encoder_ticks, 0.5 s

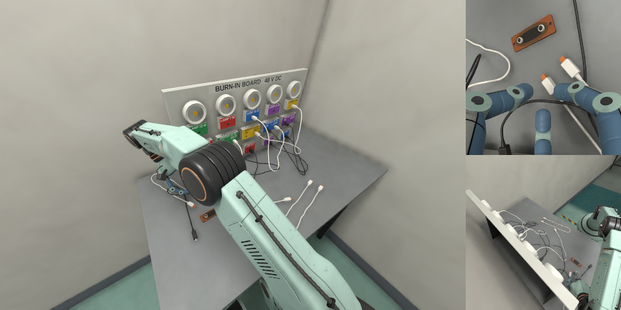R joints -18 40 52 -16 109 -21, 495 104 872, -45 -36 -82, 63 52 -57, 26, tips 0 -21 147, 18 11 147, -18 10 146. Torso joints 87. Base. Head -31 39. Camera 74 165 1344, 66 -41 -63, -52 -85 0
1839,2504,2641,1864,3283,1813,26,0,-21,147,18,11,147,-18,10,146,87,0,0,2048,1690,2491

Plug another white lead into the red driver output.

1843,2522,2644,1864,3254,1816,27,0,-21,147,19,11,147,-18,11,146,87,0,0,2048,1691,2491
